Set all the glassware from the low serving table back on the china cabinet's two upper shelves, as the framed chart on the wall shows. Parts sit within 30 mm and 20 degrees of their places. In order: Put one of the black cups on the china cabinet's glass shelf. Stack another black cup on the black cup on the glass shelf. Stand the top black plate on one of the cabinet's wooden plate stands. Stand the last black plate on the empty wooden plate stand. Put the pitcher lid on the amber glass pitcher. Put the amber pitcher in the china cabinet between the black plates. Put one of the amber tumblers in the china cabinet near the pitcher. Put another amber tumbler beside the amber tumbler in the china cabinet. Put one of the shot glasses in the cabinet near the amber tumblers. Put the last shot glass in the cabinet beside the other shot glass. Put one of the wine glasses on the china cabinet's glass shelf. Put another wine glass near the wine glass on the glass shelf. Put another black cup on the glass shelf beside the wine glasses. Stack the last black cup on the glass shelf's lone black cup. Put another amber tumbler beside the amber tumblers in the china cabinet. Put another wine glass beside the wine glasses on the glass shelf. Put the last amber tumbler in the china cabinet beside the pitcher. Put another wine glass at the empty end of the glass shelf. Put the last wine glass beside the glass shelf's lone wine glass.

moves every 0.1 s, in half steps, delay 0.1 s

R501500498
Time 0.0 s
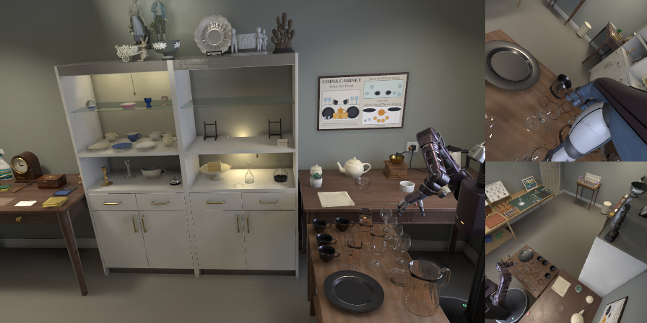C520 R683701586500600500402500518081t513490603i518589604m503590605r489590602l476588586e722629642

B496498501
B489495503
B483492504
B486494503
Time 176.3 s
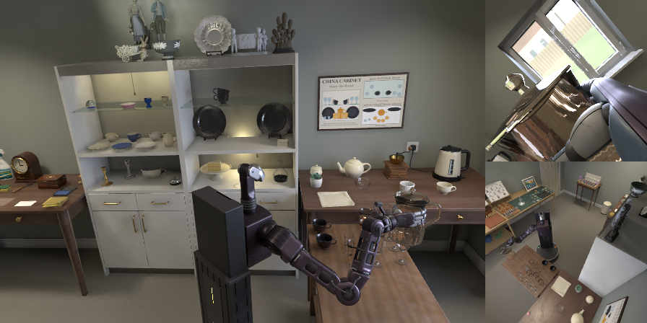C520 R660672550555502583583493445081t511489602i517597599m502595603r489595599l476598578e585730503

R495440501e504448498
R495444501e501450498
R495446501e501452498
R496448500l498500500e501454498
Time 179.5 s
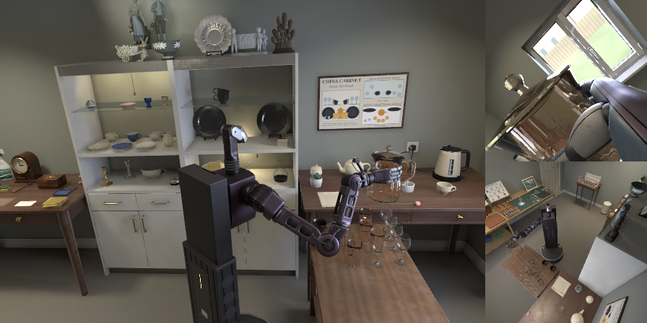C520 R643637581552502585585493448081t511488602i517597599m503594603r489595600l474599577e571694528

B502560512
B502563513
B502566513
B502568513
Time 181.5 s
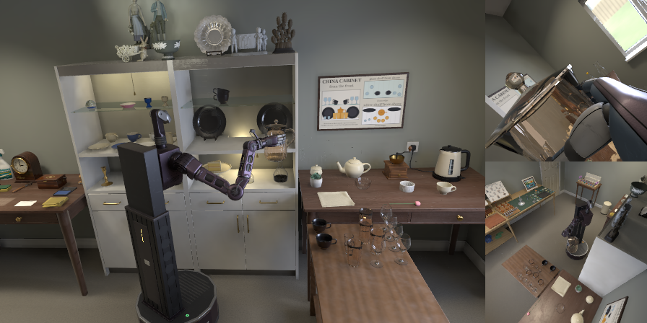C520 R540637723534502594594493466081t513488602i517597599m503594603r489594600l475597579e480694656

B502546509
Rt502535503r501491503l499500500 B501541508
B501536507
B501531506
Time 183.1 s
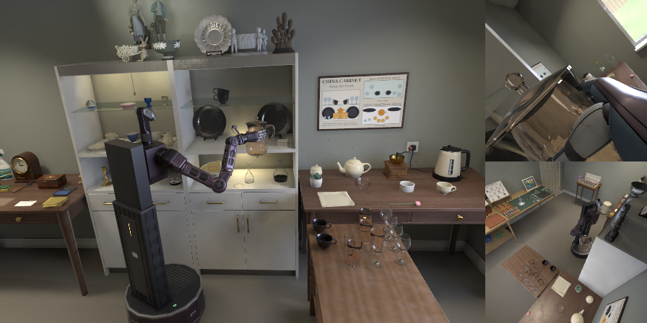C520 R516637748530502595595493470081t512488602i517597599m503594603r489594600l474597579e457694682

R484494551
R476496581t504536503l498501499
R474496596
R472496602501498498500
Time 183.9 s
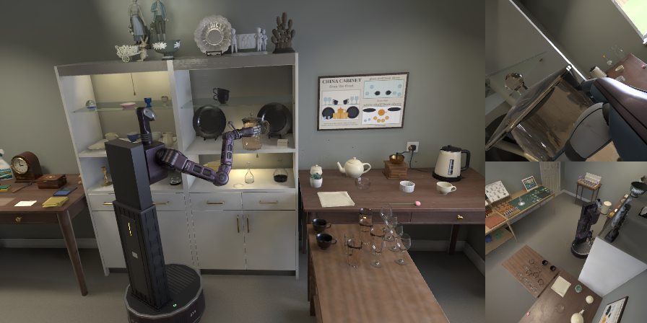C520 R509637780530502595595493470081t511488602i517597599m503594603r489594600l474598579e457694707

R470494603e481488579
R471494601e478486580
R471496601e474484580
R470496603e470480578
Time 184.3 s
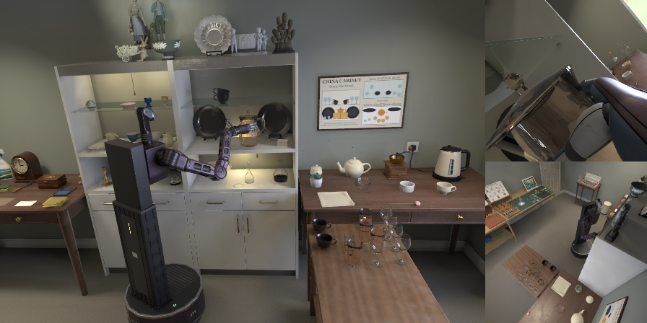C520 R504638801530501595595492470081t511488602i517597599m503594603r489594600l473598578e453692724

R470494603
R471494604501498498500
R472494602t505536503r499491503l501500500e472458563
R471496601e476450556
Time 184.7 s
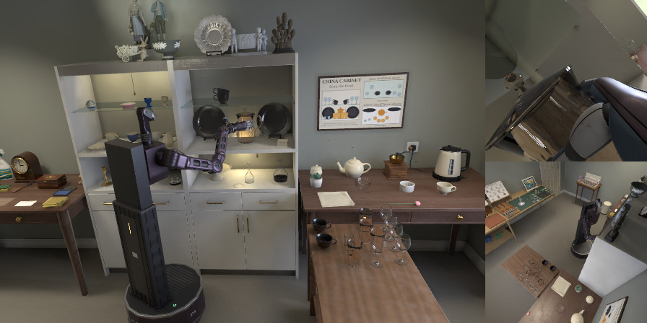C520 R499638823529501596595492471081t511488602i517597599m503594603r489594600l473598578e447687740

R472494599501500498500e470444559
R472496599e458442563
R473496593501500498500e455436561
R476504572e464446546
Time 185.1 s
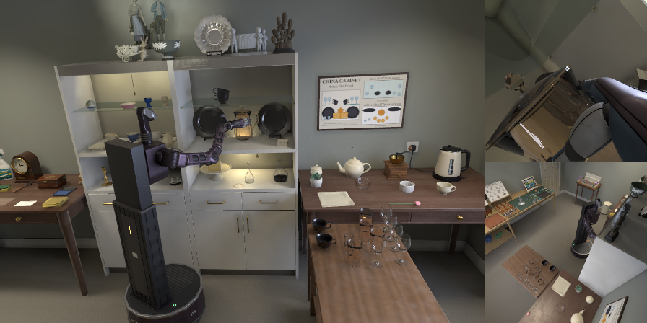C520 R495638843529500596595491471081t512488602i517597599m503594603r489595600l475598578e440677752

R484510544
R491508516t504536502i501490503l502498501
Rl501499501
hold
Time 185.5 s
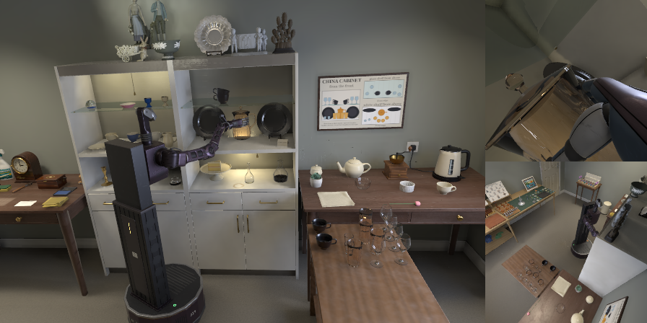C520 R492640852529500596595491471081t512488602i517597599m503594603r489595600l476597579e435670759

R496494495501500498500l501499501
Rt503535502i502489504m503487502l500499501
hold
R495494497
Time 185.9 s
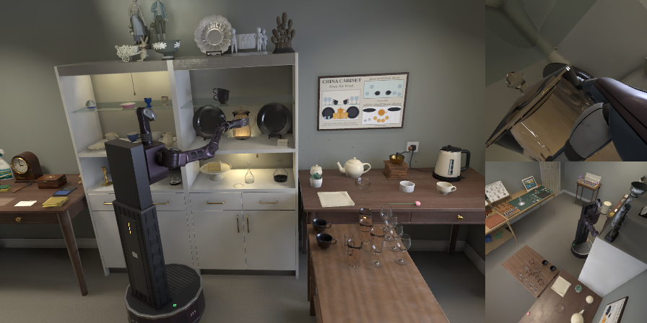C520 R493641851529500596595491471081t513489602i517598598m503595603r489595600l476597579e435670759

R495498497
R495502497
R495504497t502534502r500490503l499498501
R495502497
R495502497
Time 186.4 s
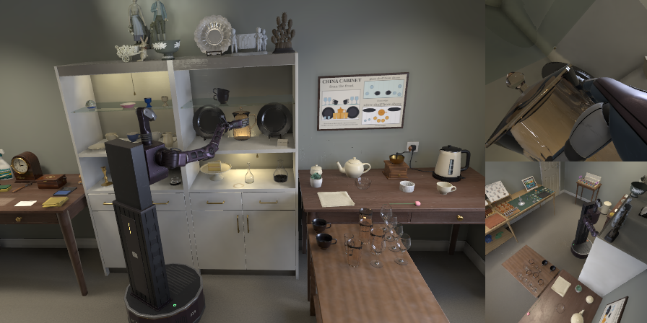C520 R493642851529500596595491471081t513489602i517598598m503595603r489595600l476596579e435671759

R495502497t502534502i503489504l500498502
R497506498
R497494498
hold
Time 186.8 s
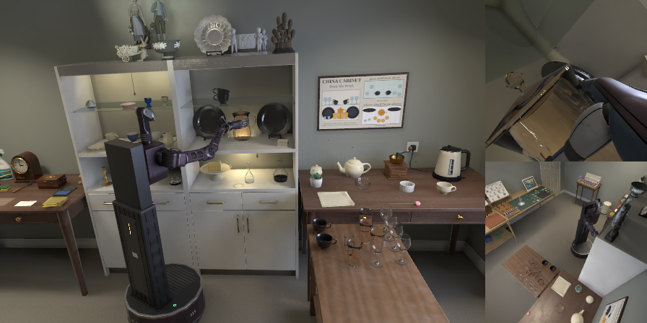C520 R492643851529499596595490471081t514489602i518598599m503595603r490595600l475595580e435671759

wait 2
Rt499534502
hold
R495496497t500519503i501494502m502493501r500495502l500499501
R495494497t500502500i500499500m500499500r500499500l501500500
Rt501498499i500502499m500502499r500502499l500502499
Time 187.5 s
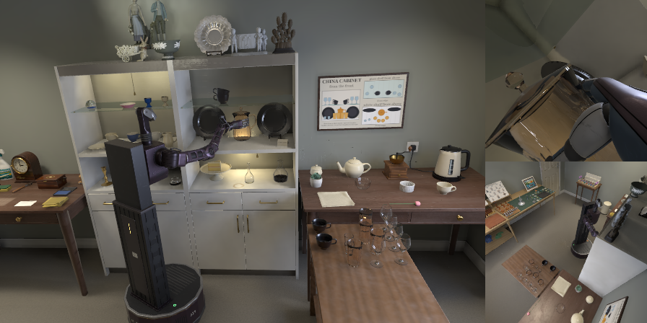C520 R493643851529500596595491471081t513489602i518598599m503595603r489595600l475596580e435671759

R497494498502500501500t501496498i500504497m500504497r500504497l500501499
Rt501492496i500510492m501509493r500508494l499505495
Rt502484489i500510493m500511491r500511492l498510489
R494502490t498486490m500510493r500508494l499508491
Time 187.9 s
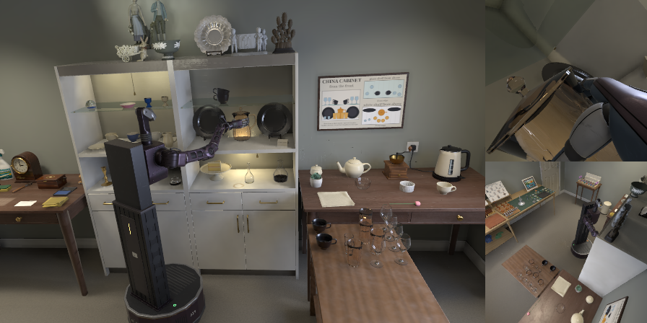C520 R492641851529499596595491471081t513484600i518602595m503599600r489599597l475597579e434670759

R489502468t499491492i500502499m500507495r500507494l500504495
R482500440r500504496
R478498420e530572446
R480498407e539564435
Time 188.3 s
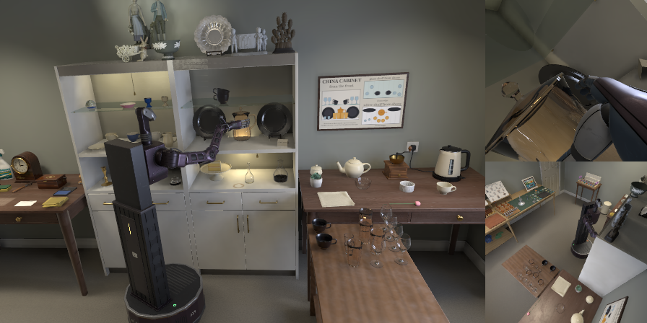C520 R491642846529499596595491471081t512470590i518609591m503610592r489609590l474605570e436678755

R492500400
R504500395
R513500392
R518500390e538534416
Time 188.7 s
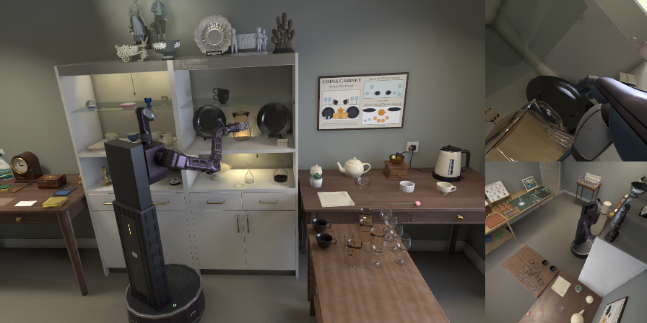C520 R489642826529499596595491471081t512470590i518609591m503610592r489610588l474605570e444689742

R521498389e538526411
R516498410e530518425
R507498448
R500498484
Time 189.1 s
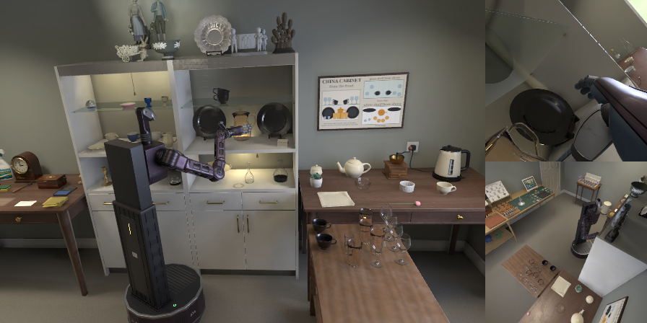C520 R493642805529499596595491471081t512470590i518609591m503610592r489610588l474605570e451695726

hold
hold
hold
hold
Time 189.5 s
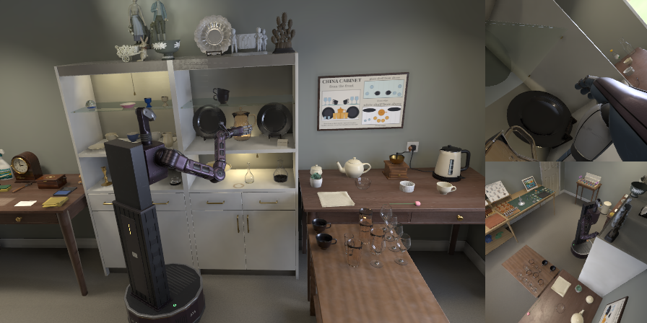C520 R494642804529499596595491471081t512470590i518609591m503610592r489610588l474605570e451695724

R498500499
R500500500
hold
hold
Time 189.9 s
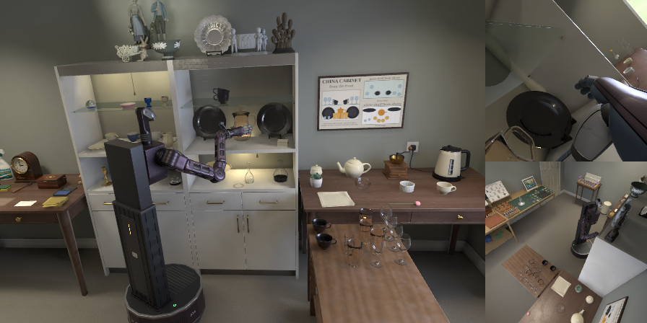C520 R494642803529499596595491471081t512470590i518609591m503610592r489610588l474605570e451695724

hold
R502498473
R507498444
R515498407
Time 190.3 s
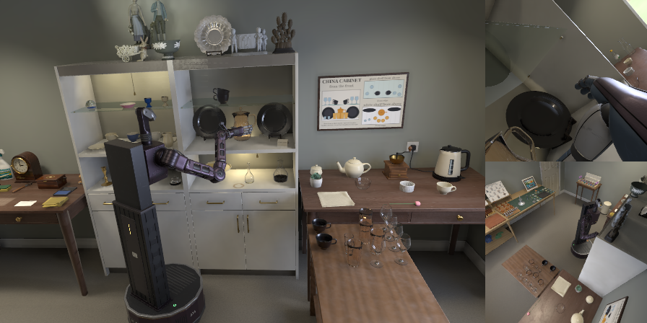C520 R495642802529499596595491471081t512470590i518609591m503610592r489610588l474605570e452696723

R520496387e525506394
R522496376
R521496382499500497500
R514498409
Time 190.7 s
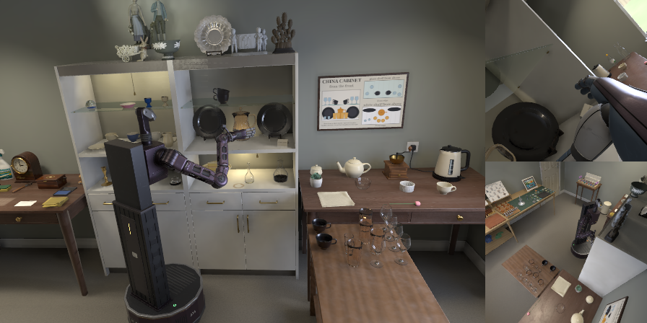C520 R499642781529499596595491471081t512470590i518609591m503610592r489610588l474605570e456697704

R509496438
R502498469
R500498488
hold
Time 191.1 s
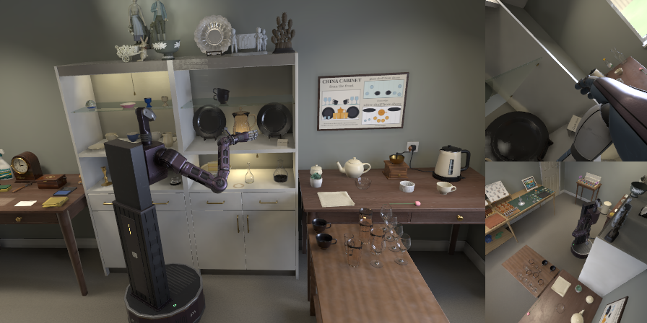C520 R501642767529499596595490471081t512470590i518609591m503610592r489610588l474605570e456697690

hold
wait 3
R496500502
R495500504
hold
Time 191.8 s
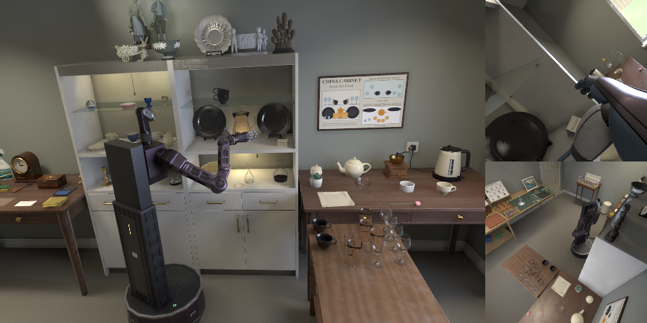C520 R502642767529499596595490471081t512470590i518609591m503610592r489610588l474605570e456697690

hold
hold
hold
B501496498
B503490494
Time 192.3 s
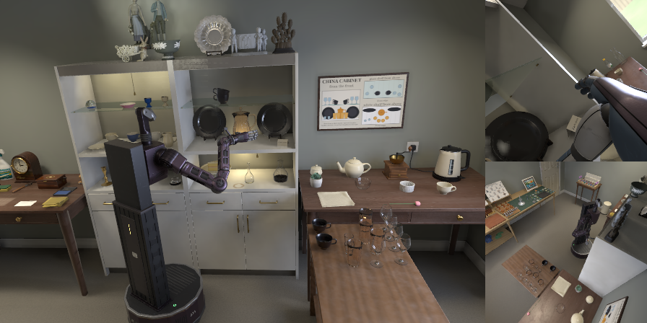C520 R501642767529499596595490471081t512470590i518609591m503610592r489610588l474605570e456697691

B504482489
B506475484
B508468479
B509462475
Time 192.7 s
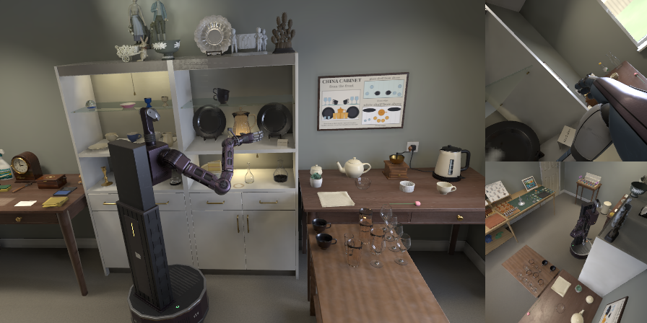C520 R511642758533499594594490467081t512470590i518609591m503610592r489610588l474605570e462697684

B510456472
B512451469
B513447466
B513443463
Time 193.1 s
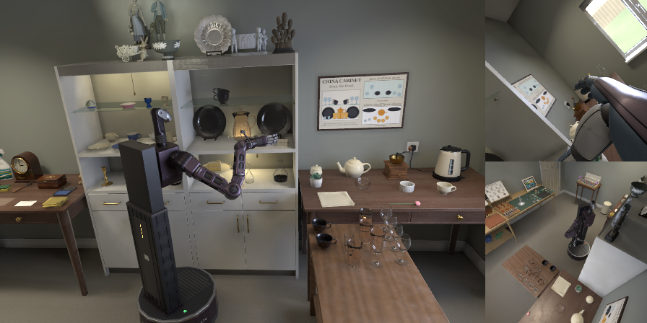C520 R534642735541499591591490459081t512470590i518609591m503610592r489610588l474605570e477697668

R497498501 B513439461
B514437460
B514437460
B514436459
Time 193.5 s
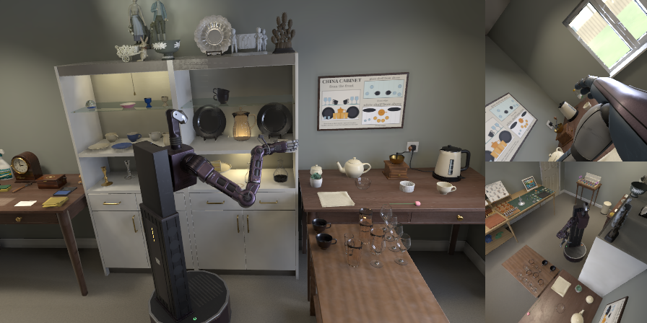C520 R560642702551499586585490449081t512470590i518609591m503610592r489610588l474605570e495697642

B514436459
B514437460
B514441462
B513443464
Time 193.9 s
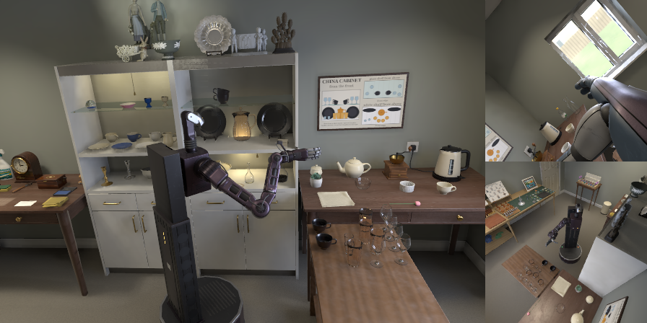C520 R583642665561499579579490439081t512470590i518609591m503610592r489610588l474605570e511697613

B512448467
B511453470
B510458472
B509464476
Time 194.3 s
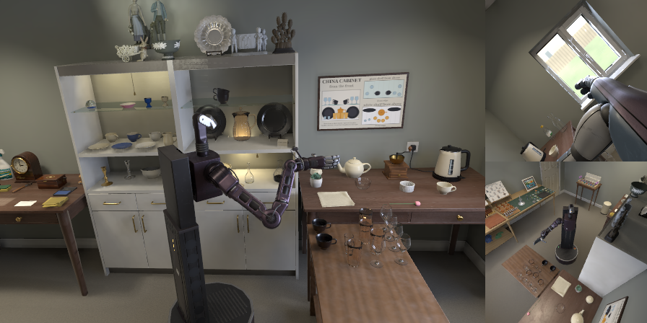C520 R598642633568499573573490432081t512470590i518609591m503610592r489610588l474605570e522697588

B507471481
B505477486
B504484490
B502493495
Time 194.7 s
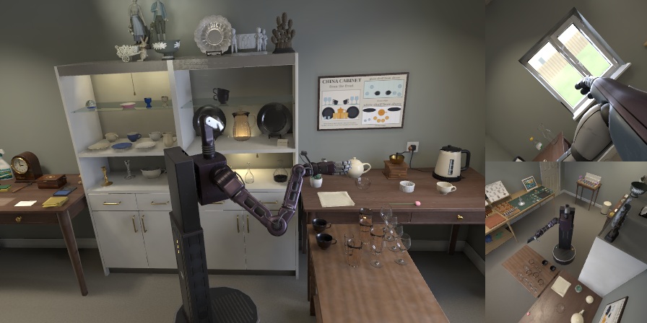C520 R605642615572499569569490428081t512470590i518609591m503610592r489610588l474605570e527697572

hold
hold
hold
hold
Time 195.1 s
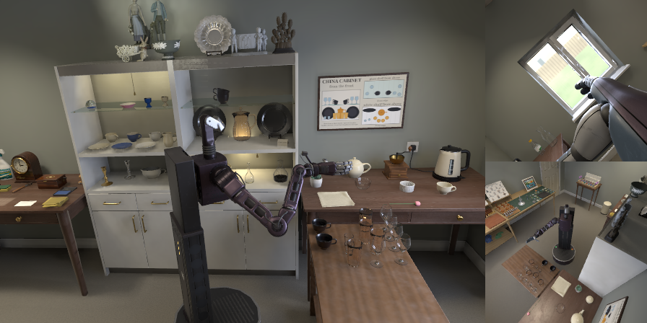C520 R605641614573499569568490428081t512470590i518609591m503610592r489610588l474605570e528697570

hold
hold
hold
R503520490495498504500t500501501m500499500r500498502l500499502
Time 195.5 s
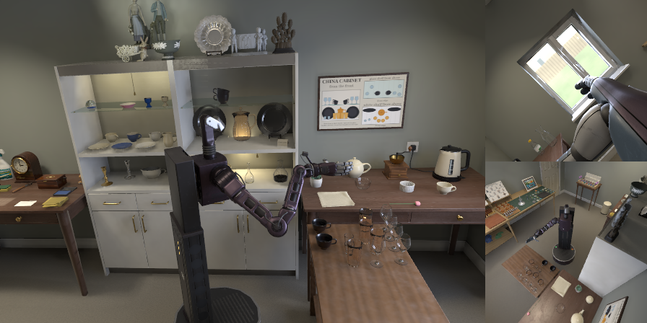C520 R605642614573499569568490428081t512470590i518609591m503610592r489610588l474605570e528697570

R511544477492498509500t500504504i500498502m500498501r500494505l501495506
R518572462487496513500t500502503i500495504m500495504r500496504l501497503
R523594453484496519500t500507506i500490508m500489508r500495504l502495505e451500446
R518610446480494523500t500508506i500494504m500495504r500494504l501495505
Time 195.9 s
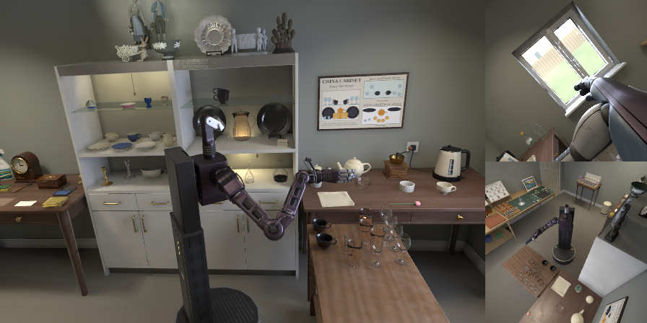C520 R608652608571508570571491430081t512472593i518606593m503607594r489606593l475601575e524698565

R511618442479494525500t500509506i500493505m500491507r500494504l500495505
R504622442479494525500t500507504i500494504m500495503r500494504l500495504
R503622444478494526500t500506503i500495503m500495503r500495503l500495503e452480451
R502622445478494526500t500506503i500494504m500494503r500495503l500496503e462472454
